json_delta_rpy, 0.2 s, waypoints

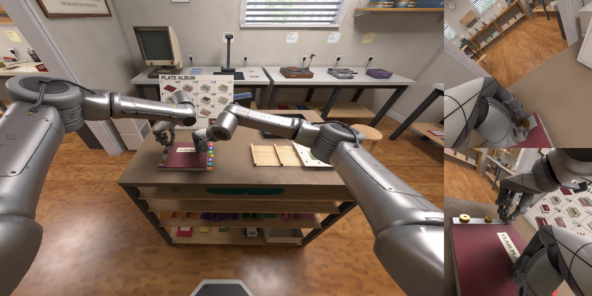R 636 110 43, 1 18 -98, 77 63 12, 0, tips 22 48 87, 18 54 135, 7 47 80, -11 44 72. L 692 262 53, 0 -1 -100, 7 -100 1, 10, tips 16 -36 134, 26 -65 136, 6 -58 135, -11 -46 60. Base. Head 0 42. Camera 136 0 516, 74 0 -67, 0 -100 0

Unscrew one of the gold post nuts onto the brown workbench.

{"right": {"position": {"x": 1.2, "y": -0.7, "z": -8.8}, "rotation": {"roll": -0.4, "pitch": 0.4, "yaw": 0.0}, "thumb": {"thumb_x": -0.4, "thumb_y": 0.0, "thumb_z": 0.4}, "index": {"index_x": -2.7, "index_y": 13.2, "index_z": 2.5}, "middle": {"middle_x": -0.5, "middle_y": -0.1, "middle_z": -0.6}, "ring": {"ring_x": -0.1, "ring_y": -0.1, "ring_z": 0.0}}, "left": {"position": {"x": 2.1, "y": -1.9, "z": -0.8}, "rotation": {"roll": 0.5, "pitch": 0.3, "yaw": 9.5}, "grip": 0.00, "thumb": {"thumb_x": 0.0, "thumb_y": 1.0, "thumb_z": 0.0}, "index": {"index_x": -1.0, "index_y": 0.0, "index_z": 0.0}, "middle": {"middle_x": 0.0, "middle_y": -1.0, "middle_z": 0.0}, "ring": {"ring_x": 0.0, "ring_y": 0.4, "ring_z": 0.3}}, "base": {"forward": 0.2, "left": 0.1, "turn_left": 0.0}, "head": {"pan": 0.2, "tilt": 0.1}}
